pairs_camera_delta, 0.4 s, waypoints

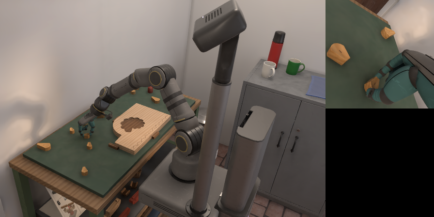R -350 118 1480, -7 84 53, -95 11 -30, 10, tips 13 23 104, 13 55 105, 5 37 60. Base. Camera 948, 7 -84 -53

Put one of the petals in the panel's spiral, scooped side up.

position x=+1 y=-6 z=-4 grip=-10 thumb thumb_x=+1 thumb_y=+9 thumb_z=-2 index index_x=+1 index_y=-9 index_z=-2 middle middle_x=+0 middle_y=+0 middle_z=-4 | base forward=+0 left=+0 turn_left=+0.0
